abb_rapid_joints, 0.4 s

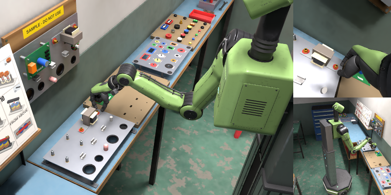R joints 15 8 103 -82 20, 557 -220 38, 2 7 -100, 95 -31 0, 6, tips 15 32 125, 16 63 126, 7 43 75, -10 40 66. Torso joints 721. Base. Camera 272 854 1011, 7 -77 -63, -99 -15 8
MoveAbsJ [14.8,8.3,103.1,-81.8,20.2], vmax, fine, tool0;
g_MoveTo 6.2;
Set_thumb [14.9,31.8,124.5];
Set_index [15.5,62.6,125.6];
Set_middle [6.6,43.5,74.5];
Set_ring [-9.8,40.2,65.9];
Set_torso [721.1];
Set_base [0.0,0.0,0.0];

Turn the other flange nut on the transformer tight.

MoveAbsJ [15.1,4.9,103.2,-81.3,14.4], vmax, fine, tool0;
g_MoveTo 5.7;
Set_thumb [15.5,32.3,124.6];
Set_index [15.4,61.8,125.5];
Set_ring [-9.7,40.2,66.0];
Set_base [-0.2,0.0,-0.1];
